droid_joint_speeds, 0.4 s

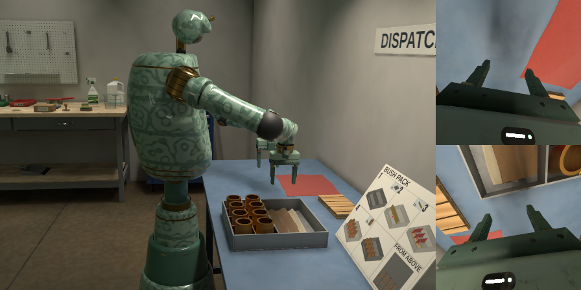R joints 69 29 -92 94 97 -94 6, 426 -116 122, 0 0 -100, -100 -1 0, 75. L joints 45 23 -59 96 91 -123 11, 417 108 122, 0 -1 -100, 100 1 0, 75. Torso joints 481. Base. Camera 12 -1546 634, 10 96 -24, 99 -10 1

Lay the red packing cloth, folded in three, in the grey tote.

[0.00, 0.01, 0.00, 0.01, 0.00, 0.00, 0.00, 0.32, 0.00, 0.00, 0.00, 0.00, 0.00, 0.00, 0.01, 0.32, 0.000, 0.000, 0.215, 0.001]
